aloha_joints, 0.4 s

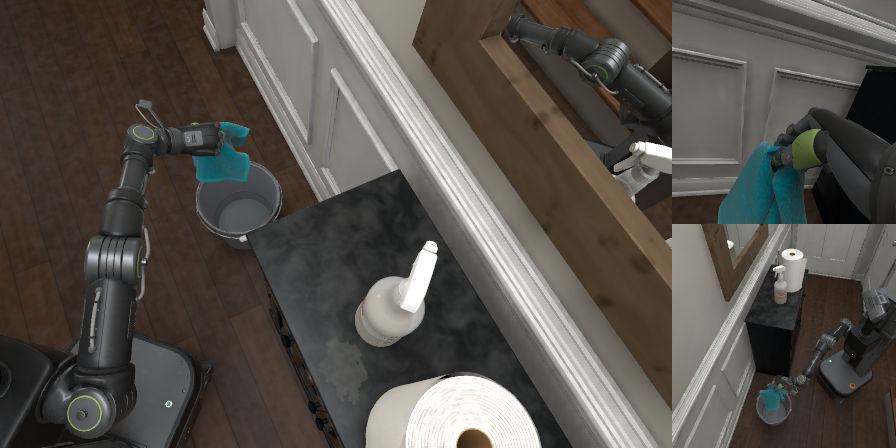R joints 111 -15 17 39 103 60 -47, 730 -65 630, 60 -2 -80, 29 -92 25, 2, tips 16 37 114, 25 54 111, 7 56 116, -12 47 55, -26 45 51. Torso joints 376. Camera 172 -480 1611, 39 4 -92, 31 -95 9
[1.941, -0.267, 0.298, 0.676, 1.798, 1.044, -0.812, 0.02, 0.016, 0.037, 0.114, 0.025, 0.054, 0.111, 0.007, 0.056, 0.116, -0.012, 0.047, 0.055, -0.026, 0.045, 0.051, 0.376]

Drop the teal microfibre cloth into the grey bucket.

[1.947, -0.267, 0.296, 0.675, 1.806, 1.042, -0.820, 0.00, 0.024, 0.082, 0.086, 0.021, 0.037, 0.101, 0.003, 0.030, 0.100, -0.012, 0.047, 0.055, -0.026, 0.045, 0.051, 0.330]
